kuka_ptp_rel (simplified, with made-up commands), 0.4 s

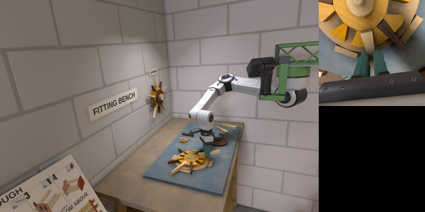R joints 32 97 -114 105 -89 65 36, 729 129 56, 0 0 -100, 59 -80 0, 14. Torso joints 446. Base. Camera 442 1172 679, 46 -84 -28, -89 -46 -9

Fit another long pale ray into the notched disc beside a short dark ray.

PTP_REL {A1 -0.25, A2 -0.88, A3 -0.84, A4 -0.43, A5 -0.96, A6 -0.60, A7 0.17}
GRIP(0.3)
